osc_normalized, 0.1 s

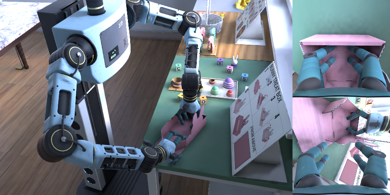R 399 -112 802, 22 85 -47, 11 46 88, 65, tips 19 -41 131, 19 41 131, -19 41 131, -19 -41 131. L 390 83 757, 0 0 -100, 97 -25 0, 31, tips 19 24 131, 19 -24 131, -19 -24 131, -19 24 131. Base. Camera 647 -873 1648, -35 72 -60, 92 39 -7

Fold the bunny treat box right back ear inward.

[0.004, 0.030, -0.007, 0.000, 0.000, 0.000, -0.17, 0.000, 0.000, 0.000, 0.000, 0.000, 0.000, 0.000, 0.000, 0.000, 0.000, 0.000, 0.000, 0.000, 0.000, 0.000, 0.000, 0.000, 0.000, 0.40, 0.000, 0.000, 0.000, 0.000, 0.000, 0.000, 0.000, 0.000, 0.000, 0.000, 0.000, 0.000, 0.000, 0.000, 0.000]
